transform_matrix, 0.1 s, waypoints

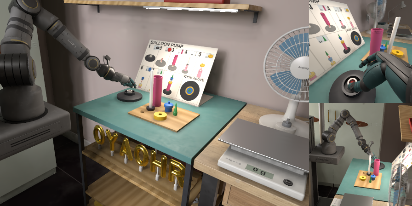R 536 -68 951, 70 12 -70, 17 -99 0, 31, tips 13 9 105, 13 70 106, 6 36 62. Base. Camera -267 -778 1300, 76 53 -38, 58 -81 5
matrix: 0.694 0.171 0.699 0.536 0.117 -0.985 0.125 -0.068 0.710 -0.005 -0.704 0.951; gripper: 0.031; thumb: 0.013 0.009 0.105; index: 0.013 0.070 0.106; middle: 0.006 0.036 0.062
base: 0.000 0.000 0.000

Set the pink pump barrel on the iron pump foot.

matrix: 0.746 0.058 0.663 0.531 0.039 -0.998 0.044 -0.081 0.665 -0.007 -0.747 0.977; gripper: 0.059; thumb: 0.013 -0.010 0.103; index: 0.013 0.089 0.104; middle: 0.006 0.036 0.063
base: 0.000 0.001 0.000
